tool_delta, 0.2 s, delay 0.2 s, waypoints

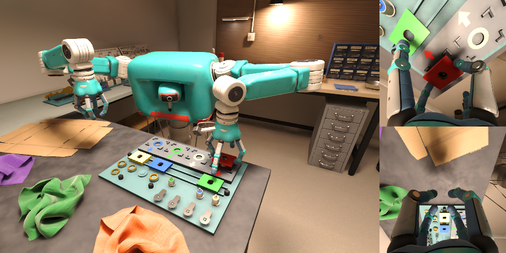R -350 269 640, -1 100 -1, 97 1 25, 32, tips 0 -23 123, 23 0 123, 0 23 123, -23 0 123. L 99 363 495, 0 100 0, -86 0 50, 59, tips 0 36 123, 80 0 120, 0 -36 123, -75 0 122. Base. Camera 1221, -1 46 89, 100 3 0

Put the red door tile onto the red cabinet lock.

R500500500500500502501t500500500i500500500m500500500r500500500 L500500501500500499486t500486496i499500500m500520494r500500499 B499500500
